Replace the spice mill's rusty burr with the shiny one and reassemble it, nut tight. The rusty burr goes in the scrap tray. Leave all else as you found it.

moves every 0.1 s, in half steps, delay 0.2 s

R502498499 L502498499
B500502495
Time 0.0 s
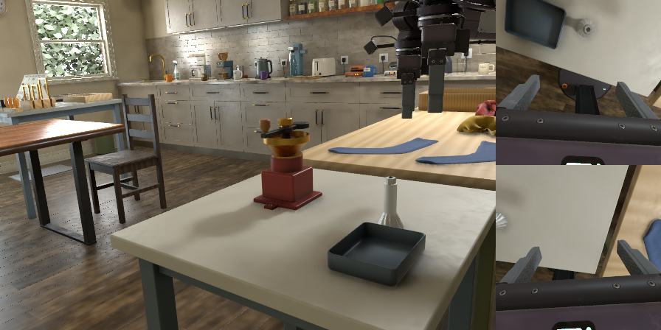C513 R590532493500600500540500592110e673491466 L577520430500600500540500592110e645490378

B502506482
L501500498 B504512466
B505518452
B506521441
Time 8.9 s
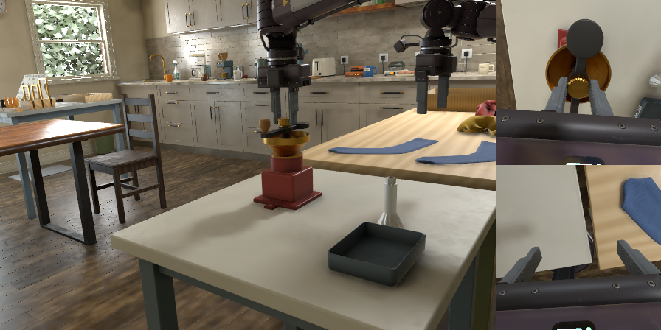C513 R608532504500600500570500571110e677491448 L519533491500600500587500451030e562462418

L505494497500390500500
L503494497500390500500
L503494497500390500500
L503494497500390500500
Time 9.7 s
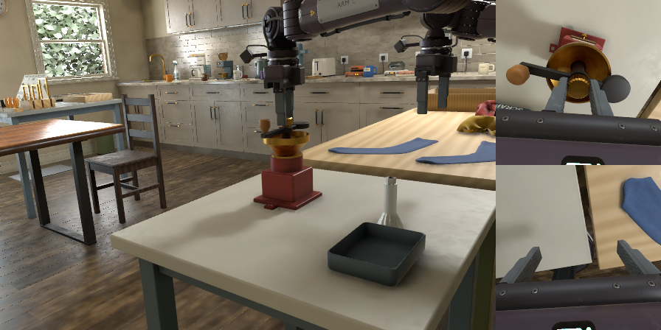C513 R608532504500600500570500571110e677491448 L519533491500600500538500593030e572471416

L503492497500390500500
L505492497500416500500
L505492497500460500500
hold
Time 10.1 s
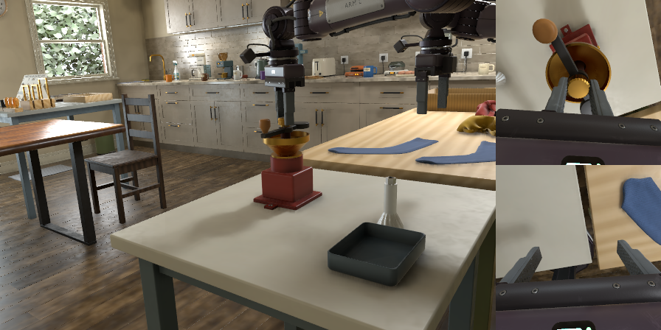C513 R608532504500600500570500571110e677491448 L519533491500600500456500590030e575470419

hold
L505494497500502500511
L505496497500506500500
L505498497500514500500
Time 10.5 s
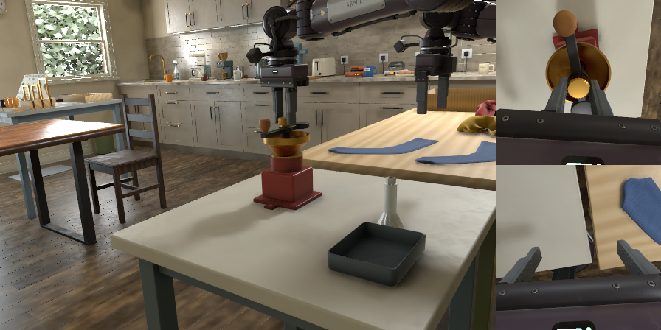C513 R608532504500600500570500571110e677491448 L519532491500600500440500580030e575470420

L503498497500526500500
L503498497500562500500
L501498498500596500500
L501498496500608500500
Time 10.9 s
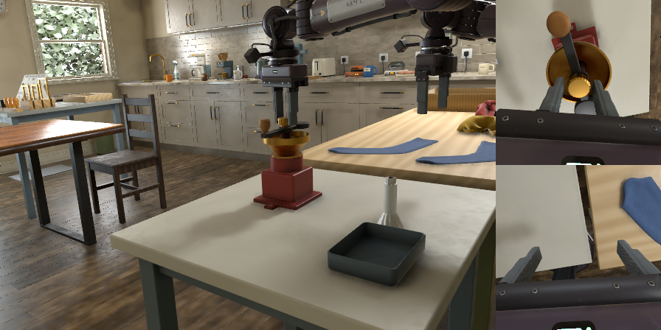C513 R608532503500600500570500571110e677491448 L519532491500600500454500589041e575470419

L499498498500610500500
L499500498500610500500
L501498498500610500500
L503496497502608499500
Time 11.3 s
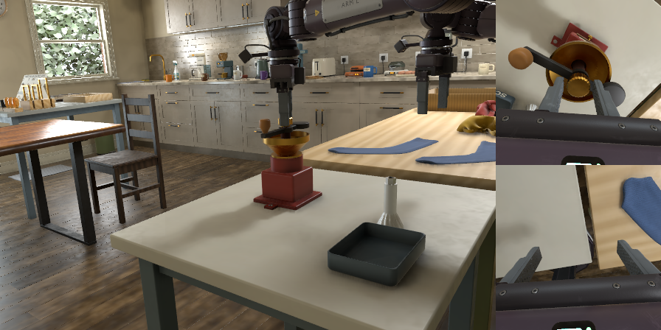C513 R608532504500600500570500571110e676491448 L519533491500600500534500594041e573471417

L501496498502608499500
L501498498500610500500e467472509
L502498499500610500500
L501498498500608500500
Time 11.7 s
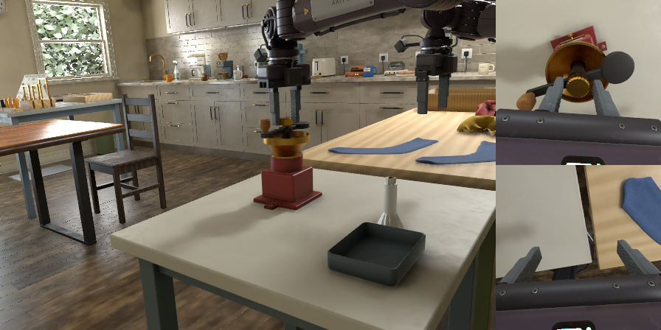C513 R608532503500600500570500571110e676491448 L519532490500600500593500537041e570469416

L503498497500608500500
L503498497500608500500
L503496497500608500500
L503496497500610500500
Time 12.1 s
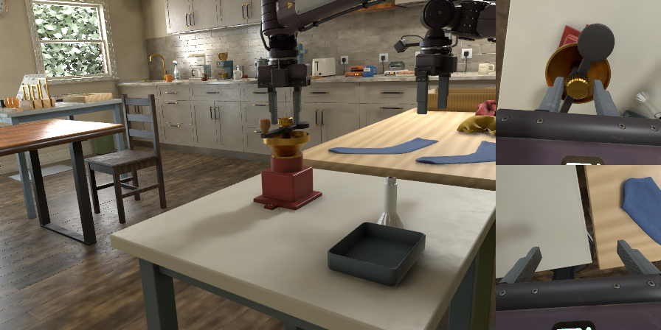C513 R608532504500600500570500571110e676491448 L519533491500600500590500456041e563463417

L503496497500610500500
L503498497500608500500
L503498497500602500479
L503496497500568500500
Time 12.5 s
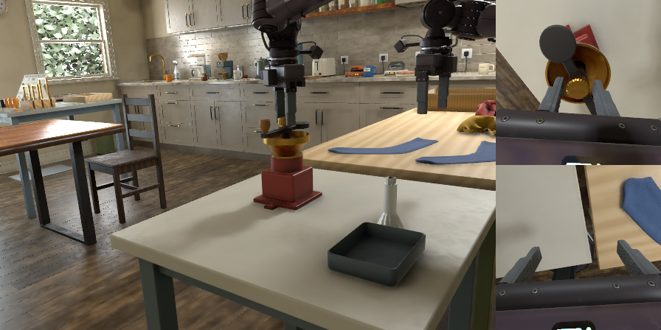C513 R608532503500600500570500571110e676491448 L519533491500600500526500403041e557456420

L503496497500530500500
L503498497500506500500
L503496497500488500500
L503496497500448500500
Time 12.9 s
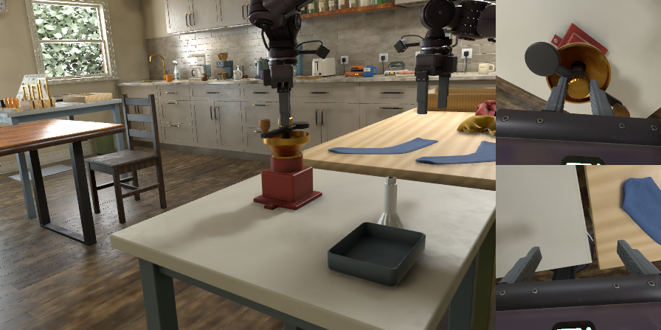C513 R608532504500600500570500571110e676491448 L519533491500600500484500401031e556451421

L503496497500410500500
L503496497500394500500e514528492
L503496497500392500500
L503496497500392500500
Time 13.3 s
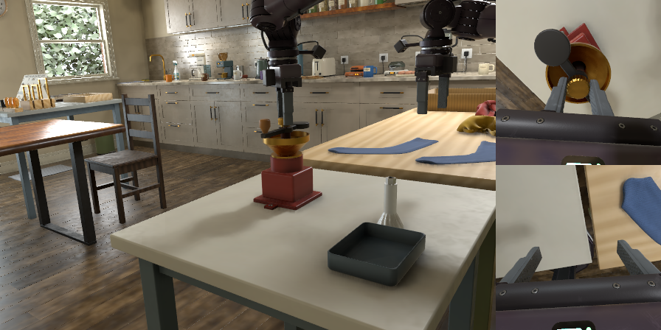C513 R608532504500600500570500571110e676491448 L519533491500600500531500405031e556454420

L503496497500392500500
L503496497500392500500
L503496497500392500500
L505494497500392500500
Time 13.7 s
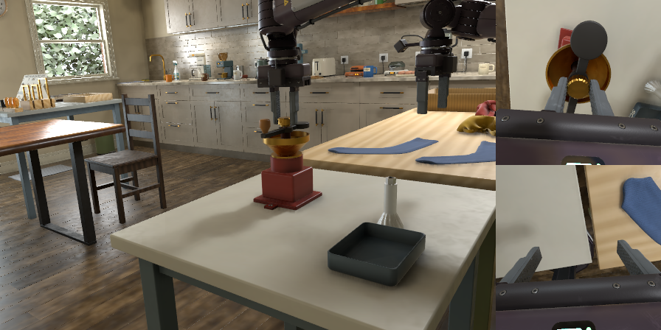C513 R608532504500600500570500571110e676491448 L519532491500600500591500459031e561461418

L505494497500392500500
L505494497500394500500
L505494497500394500500
L505494497500392500500
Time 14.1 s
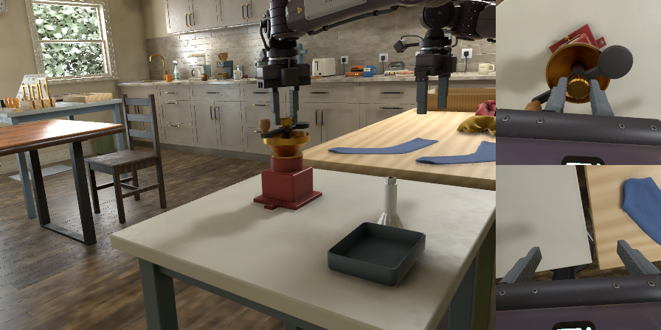C513 R608532504500600500570500571110e676491448 L519532491500600500592500540031e567468417

L505494497500392500500
L505494497500392500500
L505494497500394500500
L505494497500394500500
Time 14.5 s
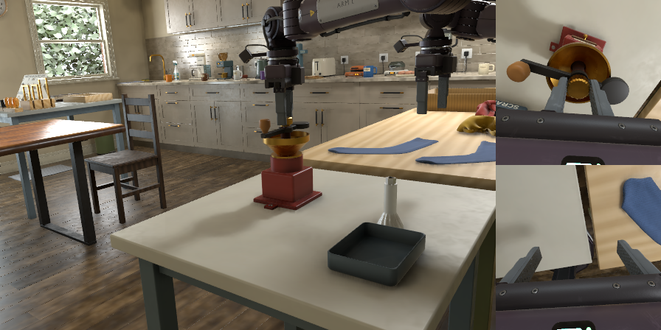C513 R608532504500600500570500571110e677491448 L519532491500600500532500595031e572471416

L505492497500392500500
L505492497500392500500
L505492497500392500500
L506492498500394500500
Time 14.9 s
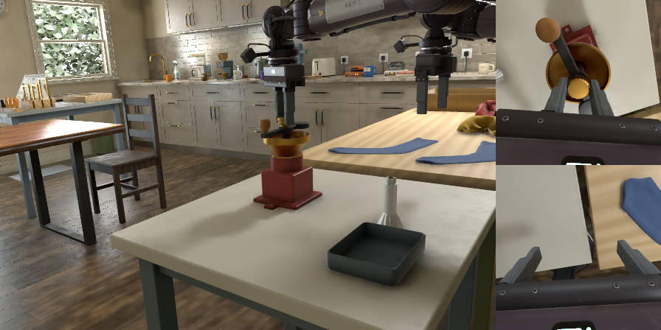C513 R608532504500600500570500571110e677491448 L519532491500600500452500588031e574471418

L506492498500394500500
L506492498500392500500
L505492497500392500500e498468530
L503492497500394500500e497468528
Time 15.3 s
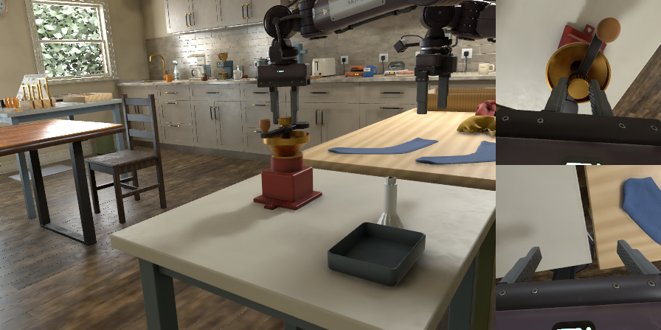C513 R608532504500600500570500571110e677491448 L519532491500600500403500524031e575468423

L503492497500400500500
L505492497500438500500
L505492497500480500500
hold
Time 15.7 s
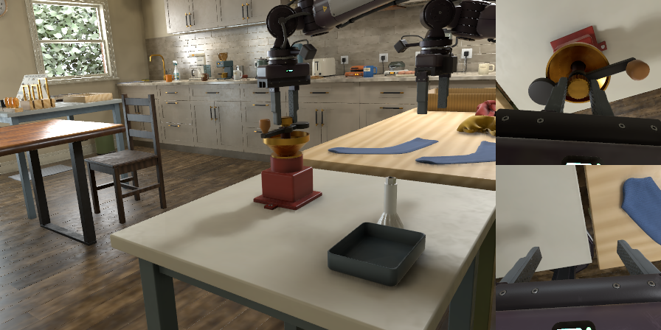C513 R608532504500600500570500571110e677491448 L519532491500600500411500455031e576462428

hold
L503494497500504500511
L503496497500506500500
L503496497500514500500
L503496497500528500500
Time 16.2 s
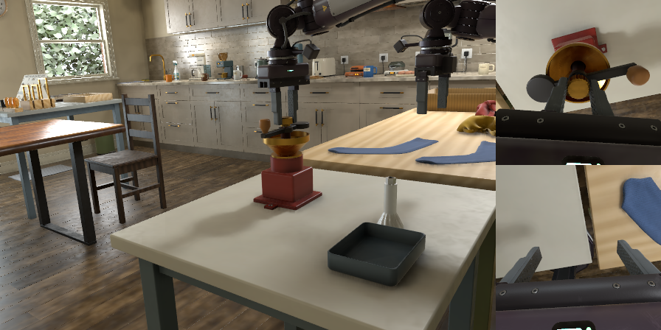C513 R608532504500600500570500571110e677491448 L519532491500600500415500447031e576461429

L503496497500562500500
L501498498500596500500
L499500496500610500500
L499498496500612500500
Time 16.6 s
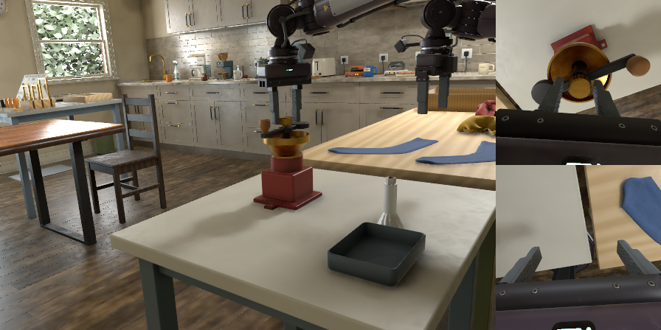C513 R608532503500600500570500571110e676491448 L519532491500600500405500470042e576463428

L501498496500612500500
L503498497502612499500
L501498498502612499500
L501498498500612500500
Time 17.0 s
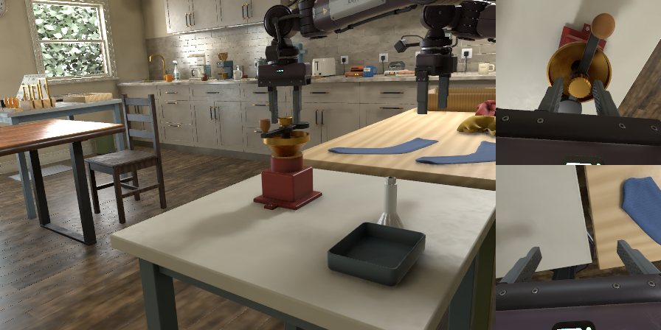C513 R608532504500600500570500571110e676491448 L519532491500600499415500552042e575468422

L501498498500610500500
L501498498500610500500
L501498498502612499500
L501498498500612500500
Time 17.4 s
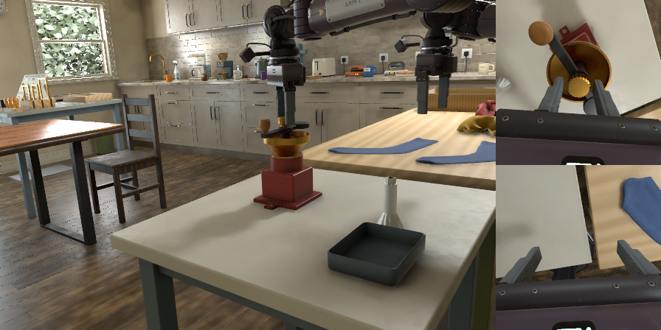C513 R608532504500600500570500571110e676491448 L519532491500600500484500599042e574471418

L501498498500610500500
L502496499500610500500e472480503
L503498497500612500500
L503498497499612498500
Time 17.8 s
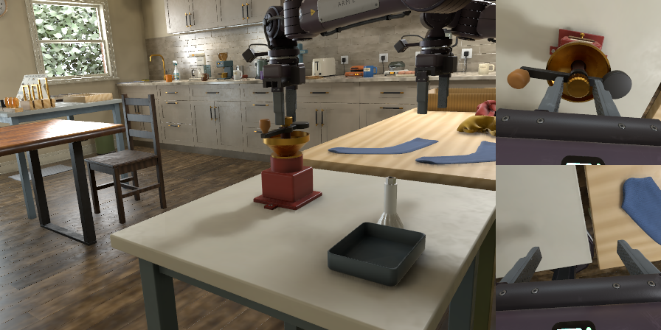C513 R608532503500600500570500571110e676491448 L519532491500600500564500576042e571470416

L503498497499612498500
L501496498500612500500
L503498497500610500500
L504498499500610500500
